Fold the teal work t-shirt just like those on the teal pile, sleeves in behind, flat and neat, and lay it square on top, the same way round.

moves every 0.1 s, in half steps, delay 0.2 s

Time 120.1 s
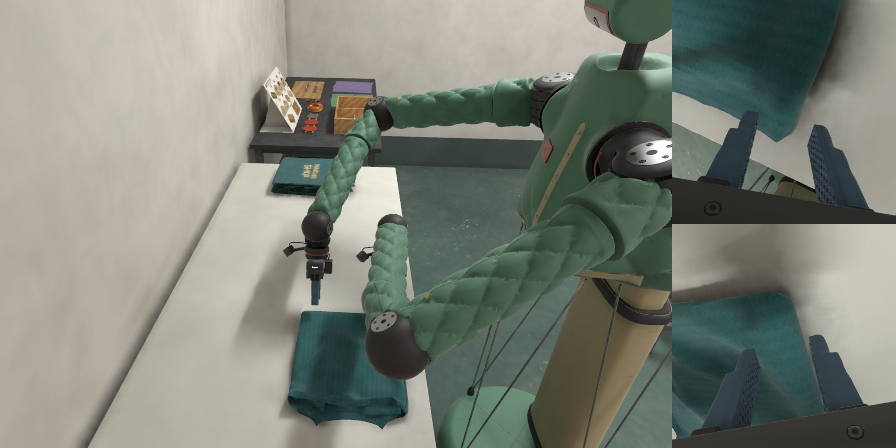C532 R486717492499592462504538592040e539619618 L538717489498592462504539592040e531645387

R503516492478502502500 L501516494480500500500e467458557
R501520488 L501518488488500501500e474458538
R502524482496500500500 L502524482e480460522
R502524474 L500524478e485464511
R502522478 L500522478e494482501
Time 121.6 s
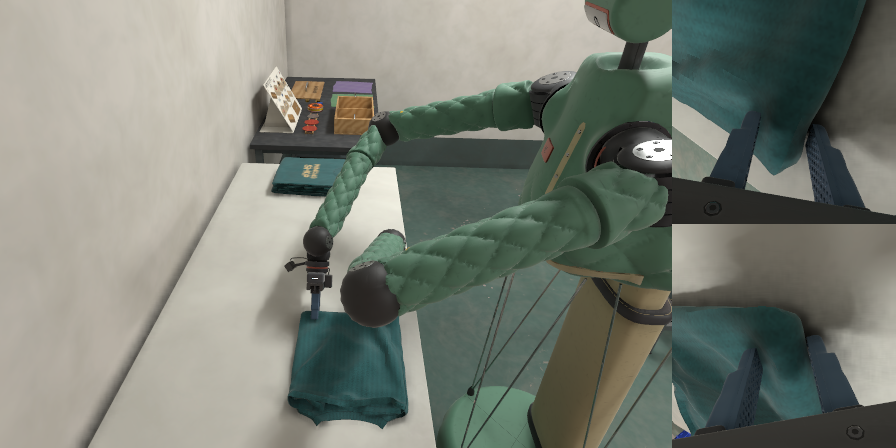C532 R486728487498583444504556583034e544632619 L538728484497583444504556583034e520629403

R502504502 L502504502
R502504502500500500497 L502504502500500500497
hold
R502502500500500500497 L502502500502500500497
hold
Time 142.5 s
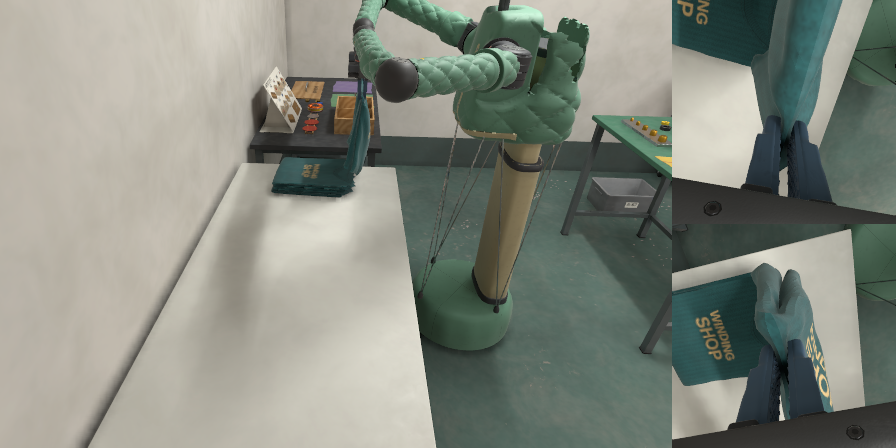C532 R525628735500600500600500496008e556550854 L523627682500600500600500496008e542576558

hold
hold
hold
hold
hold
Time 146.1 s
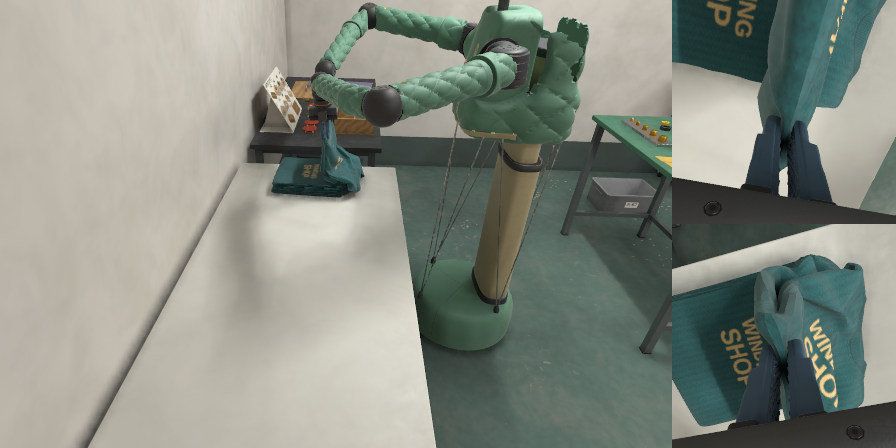C532 R490669733508600500599492494008e540573841 L487669681508600499599492494007e535596567

R472530501498500496500 L472528501500502496500
R472528501498500496500e482528474 L472528501500502496500
R472526503e481524470 L472526501498500496500e481514532
R472526503500500498500 L474526504498500496500
R474526502500500496500 L474524504
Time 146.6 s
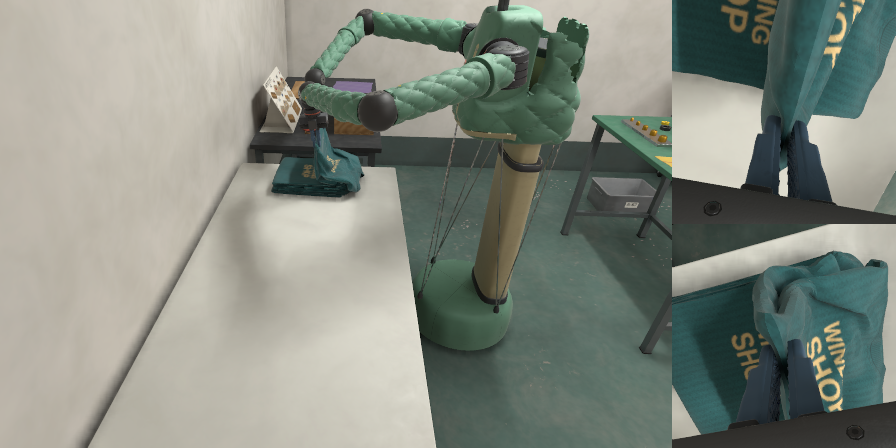C532 R481678733513599499599487494008e537579836 L479677681513599499599487494007e533601571

R476524502500500496500 L476526502500500498500
R476520502500500498500 L476522502500500496500
R478522502500500498500 L476520502
R482518502500500496500 L480518502500500498500
R490510501 L490510501500500498500
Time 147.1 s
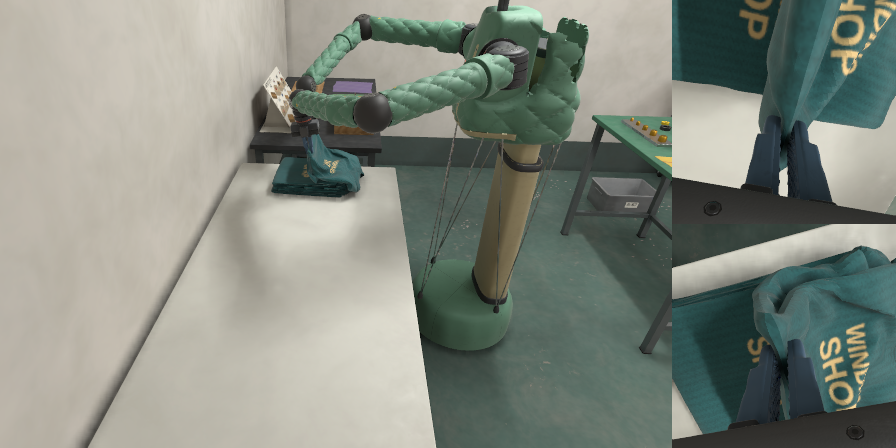C532 R474684734516599499599484494008e534584832 L472684681516599499599484494007e530604577

hold
hold
hold
hold
hold
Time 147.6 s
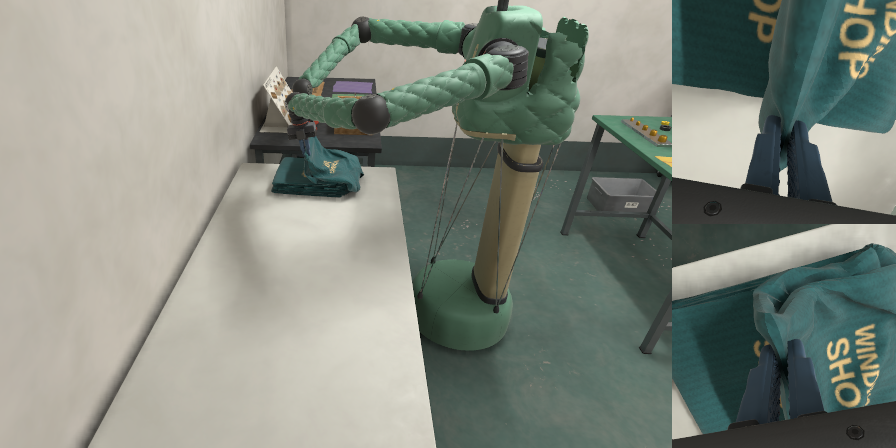C532 R471687734518598499598482494008e533586830 L469687682517598499598483494007e529606579

L500498500
hold
hold
R502496500
hold
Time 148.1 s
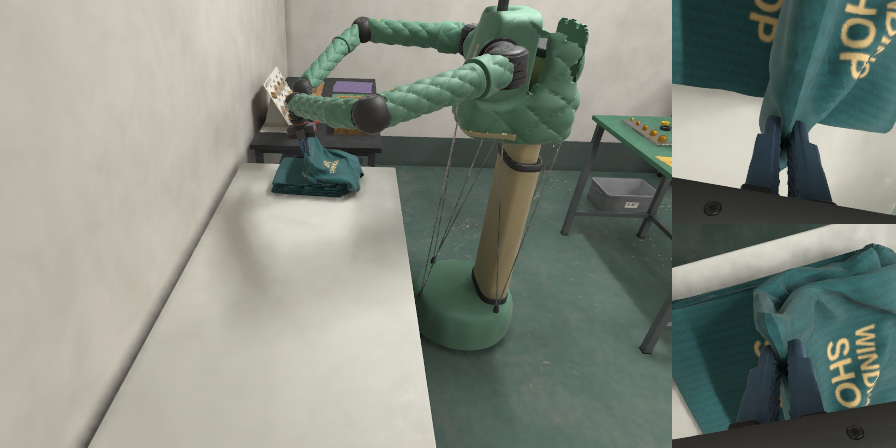C532 R471687734518598499598482494008e533586830 L468687682517598499598483494007e529606579

hold
R494504501 L494504501500500498500
R486514503498500498500 L486512503
R480518504498500496500e485526470 L480518504498500496500
R478518504500502496500e483522466 L478518504498500496500e482514541
R476518502500500496500 L476520502500500496500
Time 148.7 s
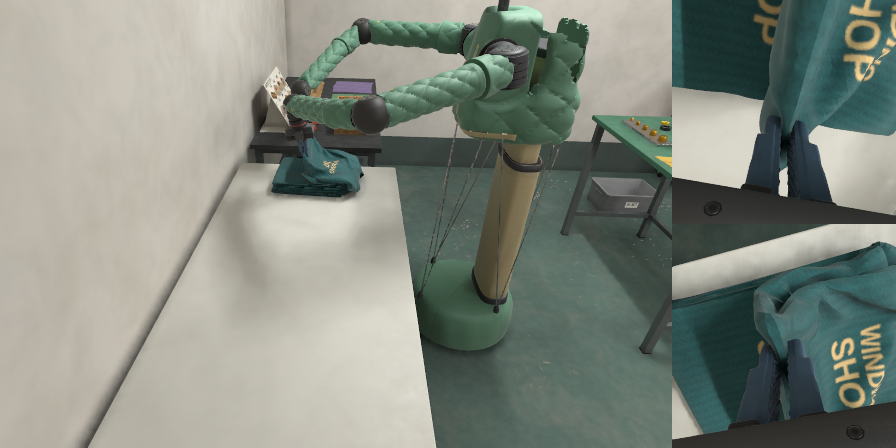C532 R469689734519598499598481494008e532588829 L466689682519598499598481494007e528607581

R476518502500500496500 L476518502500500496500
R478522504500500496500 L478522502
R474520504500500496500 L474520504500500496500
R474522504500500496500 L472522503500500496500
R472524501498500496500 L472522501498502496500
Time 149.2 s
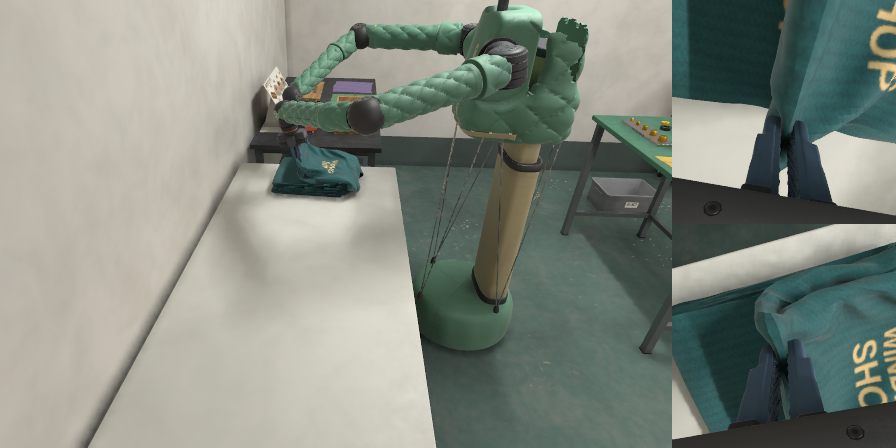C532 R463695735522597499597478494008e530592823 L460695683522597499597478494007e526610587

R472522503498500496500 L472522501498502496500
R472520503500500496500e483534450 L474522504499500494500
R472522501500500496500e481534444 L472522501e482522559
R472520501500500496500e483538442 L472522501500500496500e482520561
R472520501500500496500e484538440 L472518501500500496500
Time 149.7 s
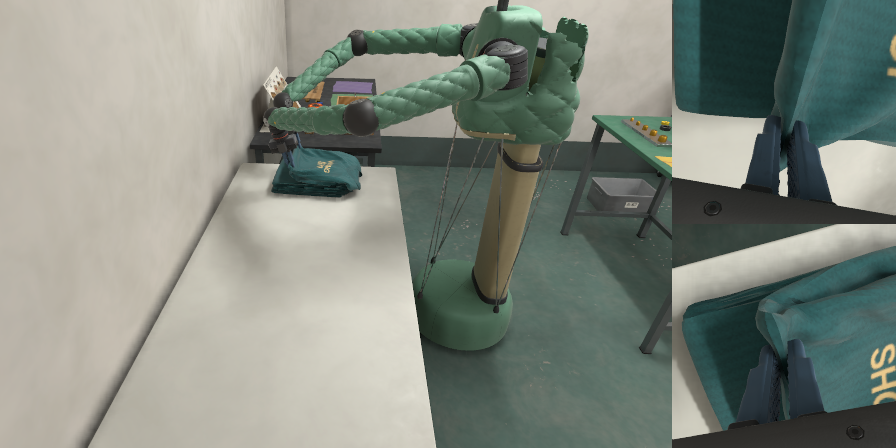C532 R454702736527596498596472494008e527599816 L451702683528596498596472494007e523614596

R472520503500500496500 L474520504501500494500
R472520501501500494500 L472518501499500494500
R474518502501500494500 L474518502498500496500
R476516502500500496500 L474516502500500496500
R478514504500500496500 L476514502501500494500
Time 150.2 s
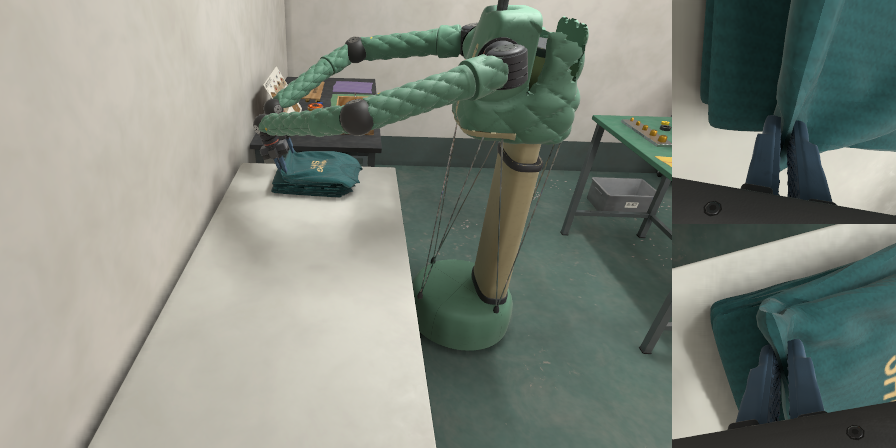C532 R445709736533595498594467494008e524605807 L443708684533594498594467494007e520618606

R478512502498500496500 L480512502499500494500
R480510502498500496500 L482510500
R488506501 L488506501
R498500500502500500495 L496500500500500500500
hold
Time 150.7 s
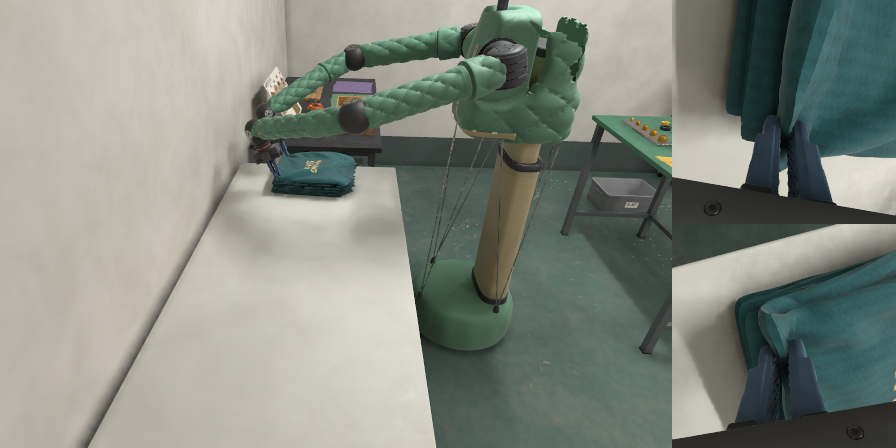C532 R439713736537593497593463495009e522611797 L436712684537593498593463495008e518621618

hold
hold
hold
hold
hold
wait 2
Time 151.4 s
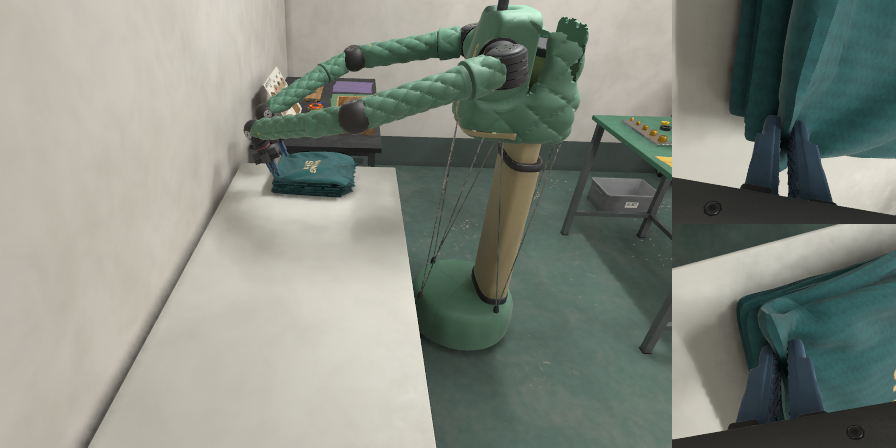C532 R439713736538593498592462495008e522612795 L436713684537593498593462495008e518622619

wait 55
R498504502500500500500 L500504500500500498500
R496510502500500498500 L498510500
R494514501500500496500 L496514502498500496500
R496514502 L494514499498500496500
R498512502500500500500 L498512500
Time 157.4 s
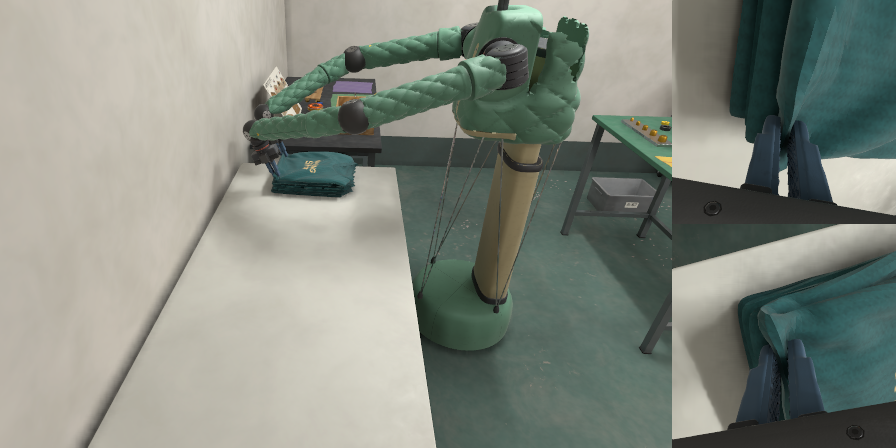C532 R438713737538592498592461495008e522613793 L436713684539592498592461494008e518623621

R500510502 L500510500
hold
hold
hold
R500508502500500504521 L502508500500500504521
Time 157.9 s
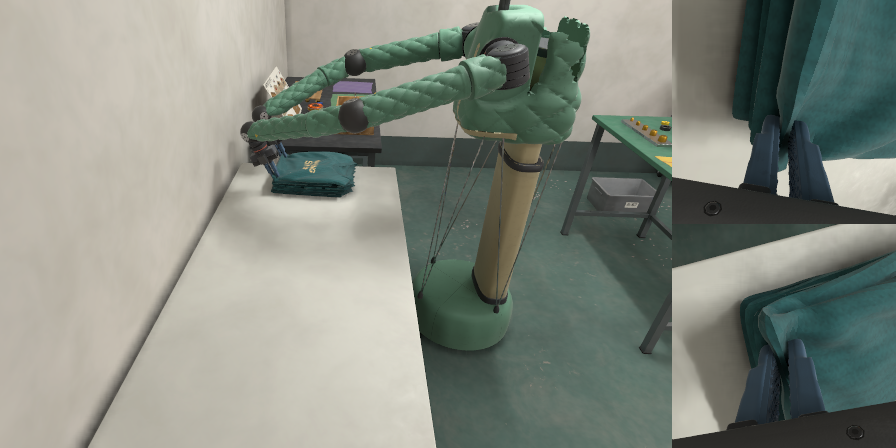C532 R437714737542591498591458495009e521616789 L435714685542591497591458494009e518624627

R500506502 L502506500
hold
L504498500
hold
hold
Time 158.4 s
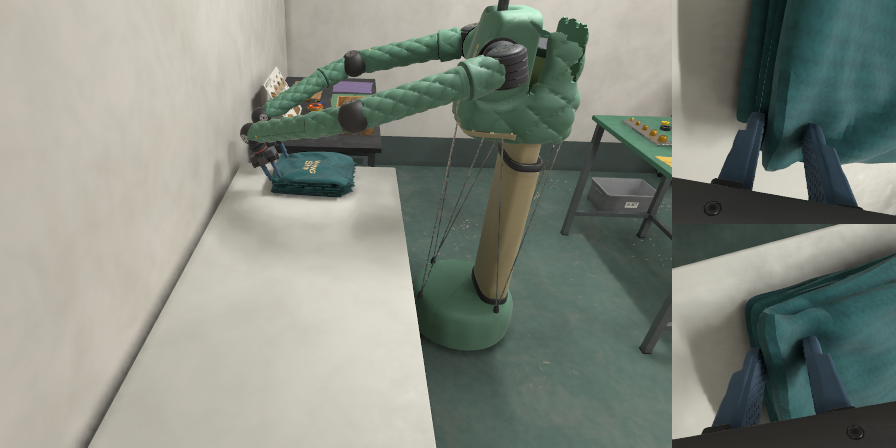C532 R436716737541591497591459495031e521616789 L434716685541591497591459495030e518624627

hold
hold
hold
hold
hold
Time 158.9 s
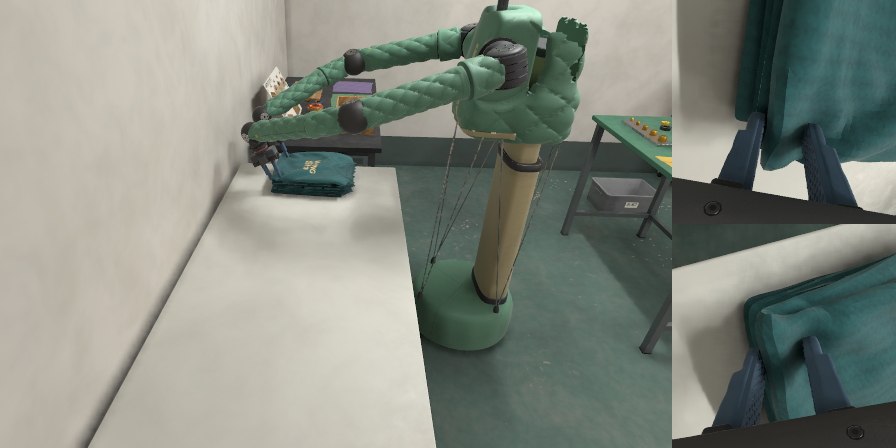C532 R437715737540591498591460495030e522615791 L434715685540591497591460494030e518624625

hold
hold
hold
hold
hold
hold
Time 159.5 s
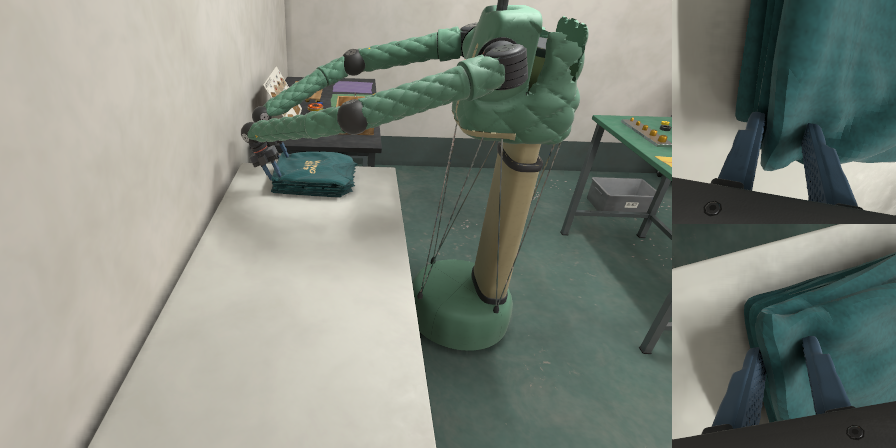C532 R437715737540591497591460495030e522615791 L434715685540591497591460495030e518624625

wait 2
R484496502501500506500 L484496500502500504500
R464496503501500510500 L464496501501500510500
R458496502501500514500e495518427 L458496502500500516500
R466496503500500518500 L464496503500500518500
R472488503502500520500 L474490502500500520500e495496532
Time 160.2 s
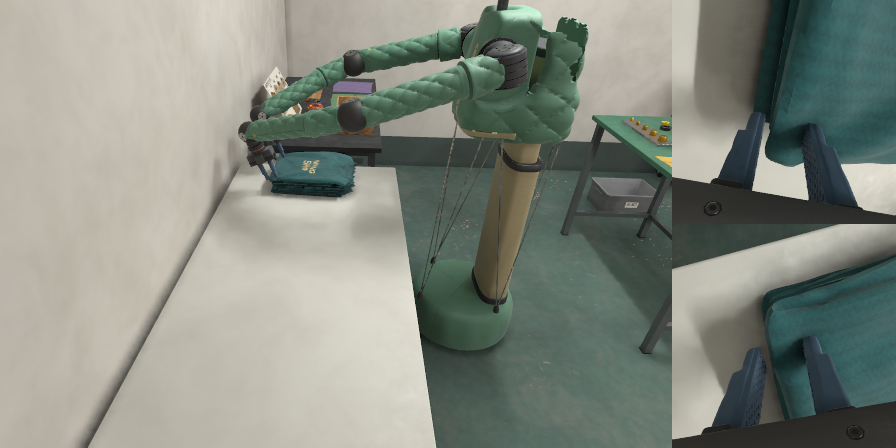C532 R433715737537593498593463495030e521615788 L430715685538593498592462494030e517624628

R484484502502500520500 L484482500500500520500
R494466501502500520500 L492464499502500520500
R502448500500500518500 L502450500502500518500
R508436499500500518500e502464524 L510436499500500518500
R512432499500500516500e502460522 L512430499500500516500
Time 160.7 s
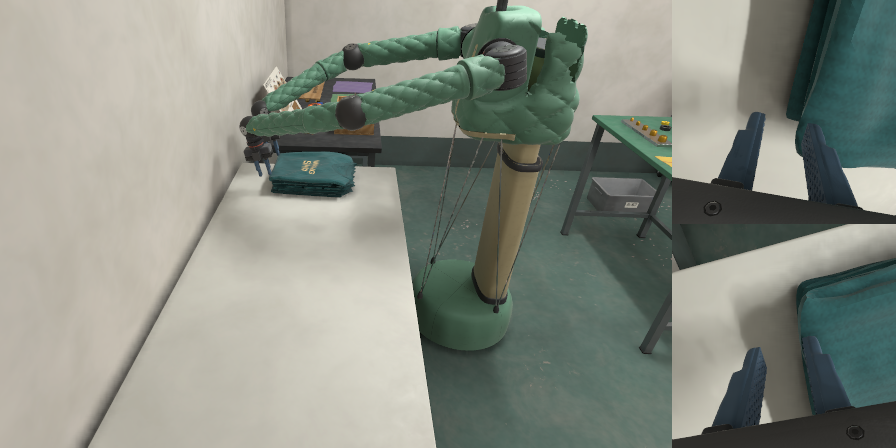C532 R426711738519598499598480494030e521609793 L423711685520598499598480494030e517619622

R514432501501500512500 L514434497501500512500
R518442502499500508500 L516442498501500508500
R520448502500500504500 L520448496
R524446504500500502500 L523446492500500502500e501480488
R530446503500500502500e503478510 L529446491500498502500e504478482
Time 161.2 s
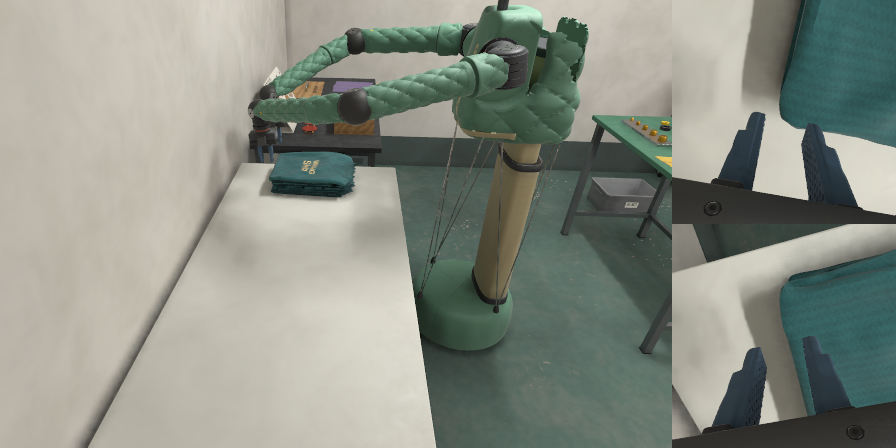C532 R429696737508600500599492494030e523595806 L426696685508600499599492494030e518609607

R533446507500500504500e505476515 L533446489e506482480
R537448508e506480517 L537446487500500502500e504486482
R539450510500500502500 L539450488e508486479
R541452512 L540452486502500502500
R543454512500500502500 L542454484502500502500
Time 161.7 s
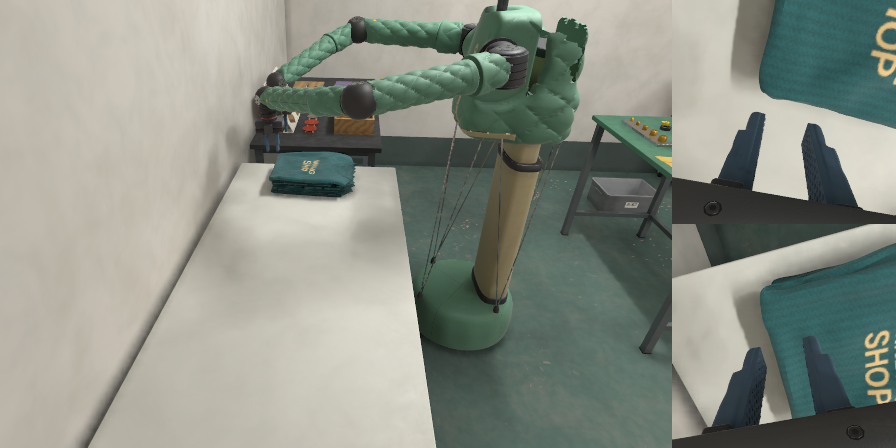C532 R437681739505600500600495494030e526584817 L434681682505600499600495494030e521601595

R545456512 L546456482500500502500
R547456512500498502500 L548456482500500502500
R551462515e514482523 L548460480500500502500
R553462517500500502500 L550462479
R551464517502500502500 L552464479500498502500e512486475
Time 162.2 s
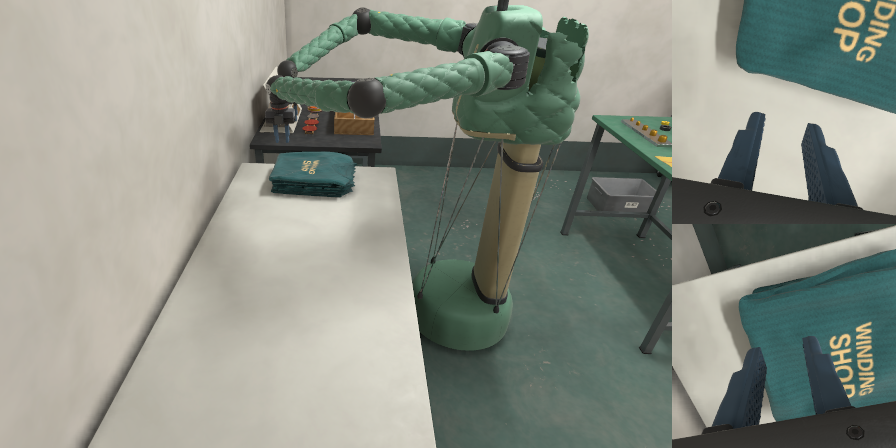C532 R447671742503600500600497495030e532576828 L444671678503600500600497494030e526595583

R551468515 L552468481
R551472515500500502500 L550470481
R551472517e516490524 L548474478500500500500
R551476517 L548474478500500502500
R545480514500500500500 L544478482
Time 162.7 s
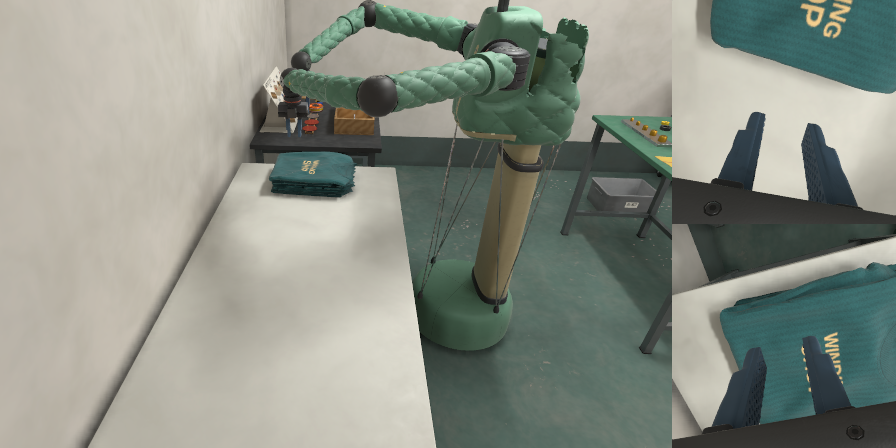C532 R462662746500600500600500495030e539570839 L459662671501600500600499495030e532590571

R527488509 L529486489
R510494503
hold
hold
R515508491500500500510 L515510509500500500510
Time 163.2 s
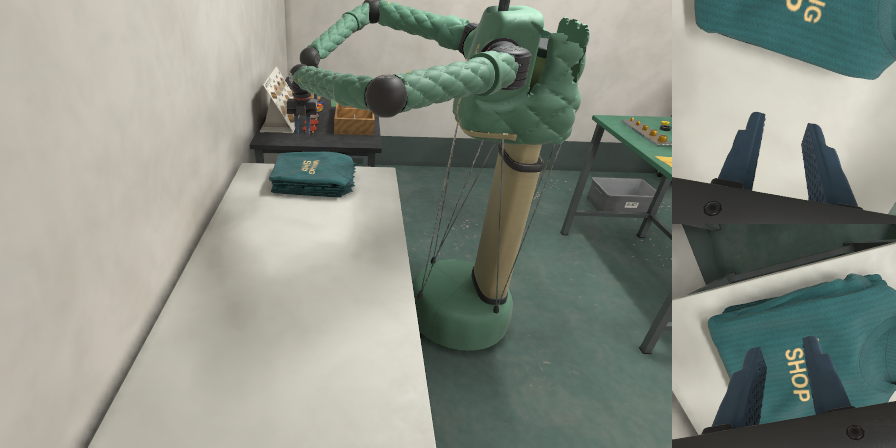C532 R469659748500600500600500495030e544567845 L466658668500600500600500495030e537588564

R528520483 L528522519
R536528477 L536530523
R534532475e482516478 L536532523
R534536475e482520478 L536538523e490520517
R534540477e482526480 L534542523
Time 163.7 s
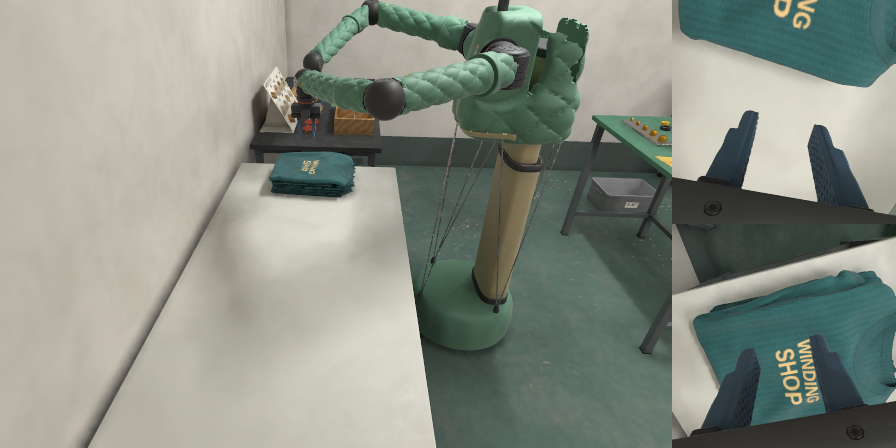C532 R474664745500600500600500495040e543568844 L471664672500600500600500495040e537590564

R532542477 L532542523
R532544477 L534544523
R530546479 L532546521
R530548479 L532548519
R530550479e480532474 L530550519
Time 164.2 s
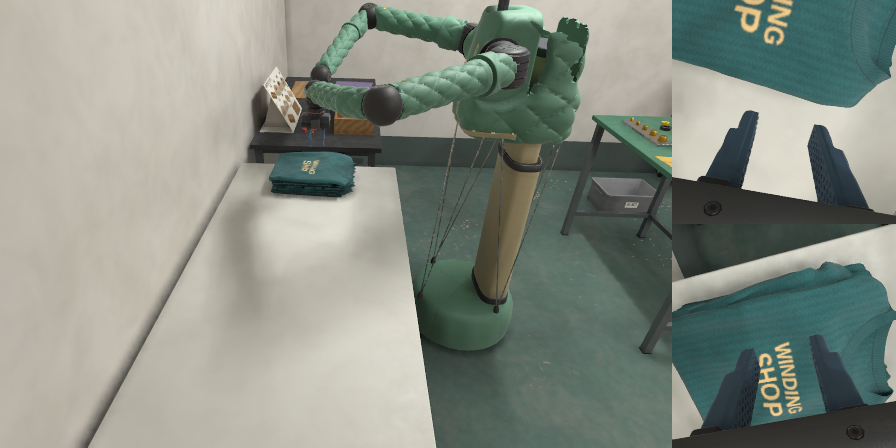C532 R482676738500600500600500495040e541573841 L479676678500600500600500495040e535595566

R530552481e482532476 L528552519
R524550484e484534478 L525550516
R521552486 L525552516
R519550488 L521550514
R519552488 L519552512e492530519
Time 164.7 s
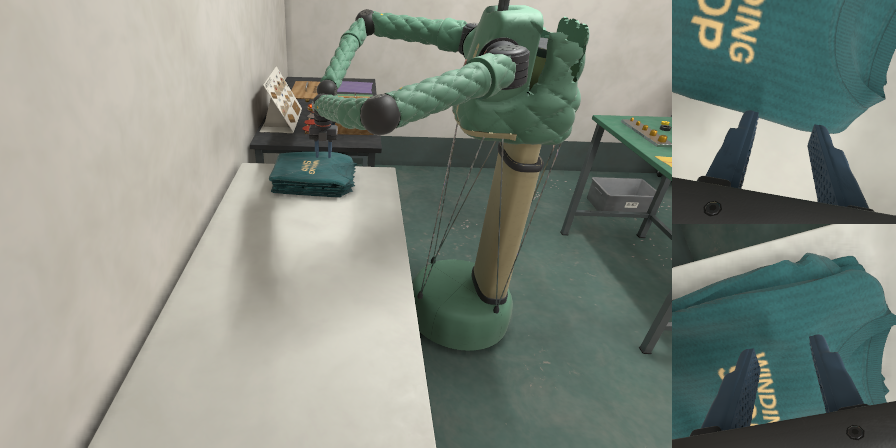C532 R489690733500600500600500495040e537579837 L486690682500600500600500495040e535603569

R517552490 L519552510e492528519
R517552490 L517552510
R513548493e486534475 L513550507
R509548495 L508548505
R504544498 L504544502
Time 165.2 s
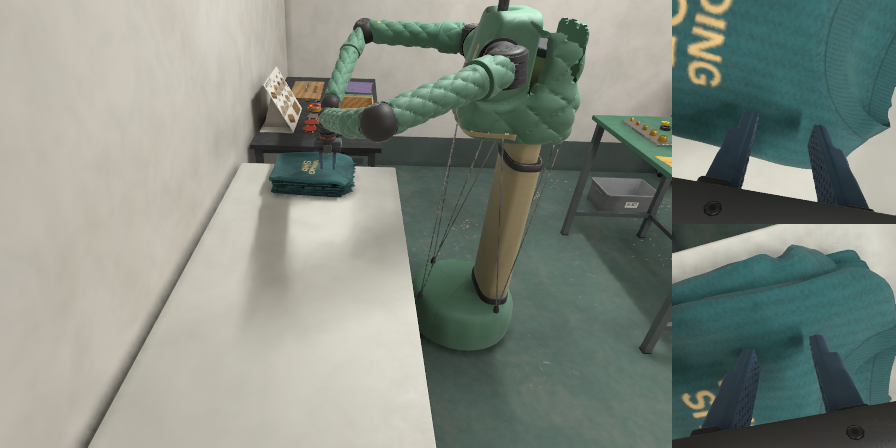C532 R493705730500600500600500495040e535588834 L491705685500600500600500495040e534610572

R504538500 L504538500
R502522500 L502522500
hold
hold
hold
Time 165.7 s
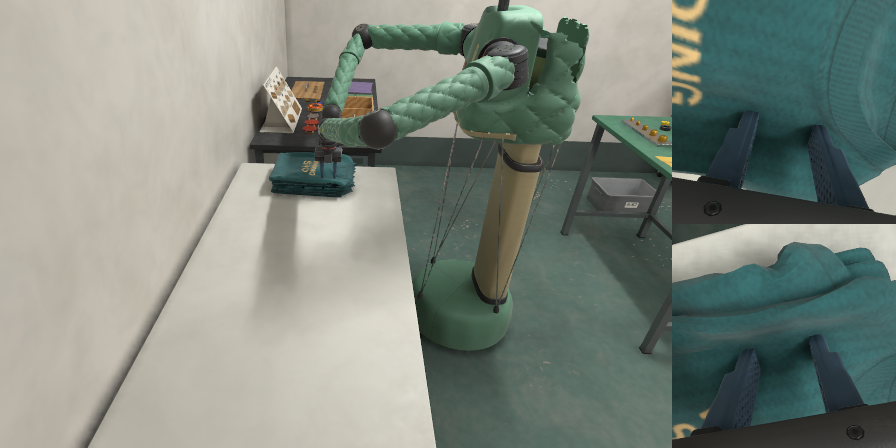C532 R493714729500600500600500495040e534594831 L491714685500600500600500495040e534616574

hold
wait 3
R504504502 L502502500
R504508502 L502506500
hold
L502504500
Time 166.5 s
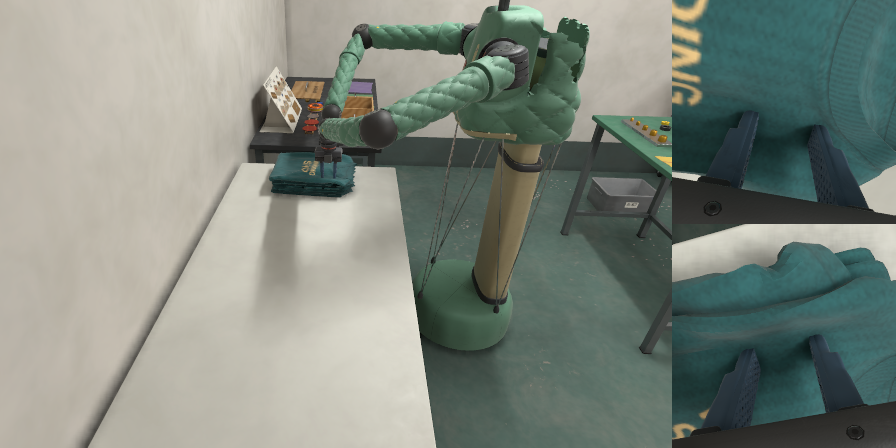C532 R493714729500600500600500495040e534594831 L491714685500600500600500495040e534616574

R502506500
R502506500500500500500
R502502502500500500540 L502500500500500500540
R502482502500500500540 L502480500500500500540
R502460502500500500540 L500458500500500500540e494480501
R498440502500500500540e500470502 L498440500500500500540
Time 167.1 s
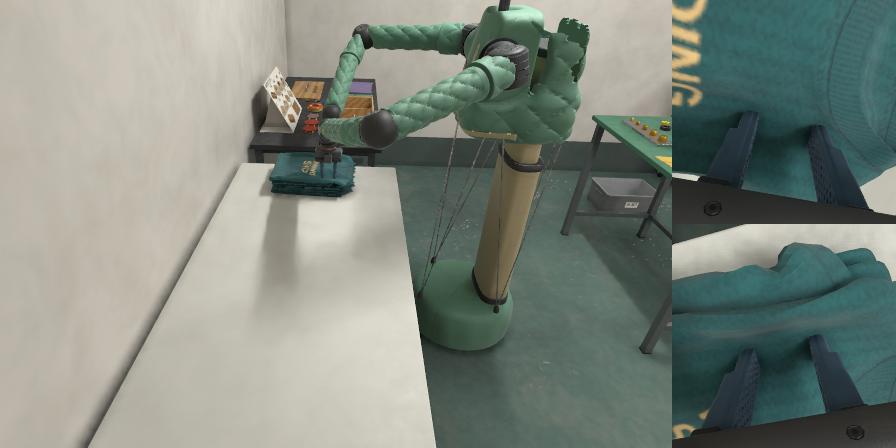C532 R493714729500600500600500495040e533595831 L491714685500600500600500495040e534617575

R496430504500500500540e500464502 L496432498500500502540
R495430508500500500529 L495430493500500500525
R493434511 L491432491500500500500
R484432517 L483430484
R480436522e509472513 L480434478e501470494
